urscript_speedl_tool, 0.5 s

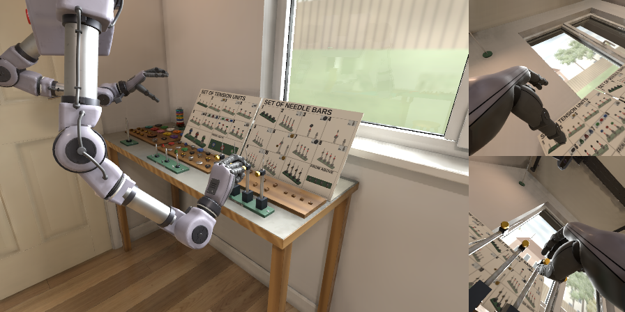R 21 309 711, 71 1 70, -11 -99 12, 19, tips 15 30 124, 22 64 125, 5 64 125, -11 40 66, -27 38 59. L -311 136 1174, 87 37 32, -39 92 1, 96, tips 15 12 123, 26 -105 124, 5 -106 125, -16 -106 122, -40 -102 103. Base. Camera 434, 0 35 94, 100 -1 0

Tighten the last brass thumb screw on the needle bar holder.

speedl(in_tool([-0.002, -0.004, 0.000, 0.01, -0.01, -2.02]), a=5) # right
rq_move(203) # right
set_thumb([0.000, 0.000, 0.000]) # right
set_index([0.000, 0.000, 0.000]) # right
set_middle([0.000, 0.000, 0.000]) # right
set_ring([0.000, 0.000, 0.000]) # right
set_little([0.000, 0.000, 0.000]) # right
speedl(in_tool([0.000, 0.000, 0.000, 0.00, 0.00, 0.00]), a=5) # left
rq_move(0) # left
set_thumb([0.000, 0.000, 0.000]) # left
set_index([0.000, 0.000, 0.000]) # left
set_middle([0.000, 0.000, 0.000]) # left
set_ring([0.000, 0.000, 0.000]) # left
set_little([0.000, 0.000, 0.000]) # left
set_base([0.000, 0.000, 0.000])
